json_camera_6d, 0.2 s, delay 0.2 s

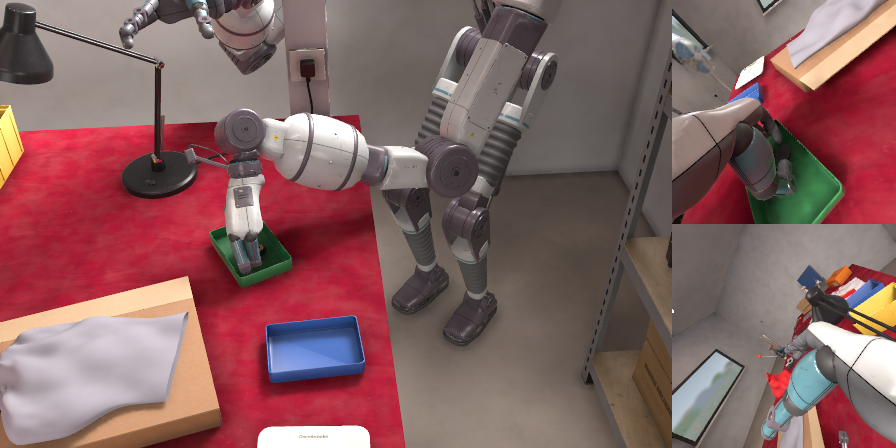R -298 -340 1329, -1 71 -70, -100 2 3, 119, tips 21 -14 152, 30 130 154, 6 130 154. L -175 73 1465, 3 78 62, -18 -60 78, 19, tips 24 -31 133, 25 -86 135, 8 -55 93. Camera 984, -3 -78 -63
{"right": {"position": [-0.298, -0.340, 1.329], "rotation": [-0.037, -0.705, -0.708, -0.999, 0.019, 0.033], "gripper": 0.119, "thumb": [0.021, -0.014, 0.152], "index": [0.030, 0.130, 0.154], "middle": [0.006, 0.130, 0.154]}, "left": {"position": [-0.175, 0.073, 1.465], "rotation": [-0.982, 0.139, -0.125, -0.184, -0.604, 0.775], "gripper": 0.019, "thumb": [0.024, -0.031, 0.133], "index": [0.025, -0.086, 0.135], "middle": [0.008, -0.055, 0.093]}}

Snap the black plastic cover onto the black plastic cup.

{"right": {"position": [-0.298, -0.340, 1.329], "rotation": [-0.037, -0.705, -0.708, -0.999, 0.020, 0.032], "gripper": 0.119, "thumb": [0.021, -0.014, 0.152], "index": [0.030, 0.130, 0.154], "middle": [0.006, 0.130, 0.155]}, "left": {"position": [-0.175, 0.073, 1.465], "rotation": [-0.982, 0.137, -0.126, -0.184, -0.604, 0.776], "gripper": 0.014, "thumb": [0.024, -0.036, 0.133], "index": [0.025, -0.081, 0.135], "middle": [0.009, -0.055, 0.093]}}
